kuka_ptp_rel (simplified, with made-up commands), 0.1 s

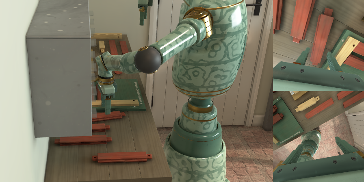R joints 102 63 -78 135 -120 124 -149, 334 -241 286, 0 0 -100, 0 -100 0, 110. L joints 79 62 -99 110 97 -82 102, 413 308 48, 0 -1 -100, 44 -90 1, 58. Torso joints 344. Base. Camera 102 1762 867, 11 -89 -44, -99 -14 4

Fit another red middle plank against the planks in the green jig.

L: PTP_REL {A1 -1.03, A2 -1.03, A3 -0.21, A4 -1.78, A5 -0.74, A6 0.77, A7 -0.61}
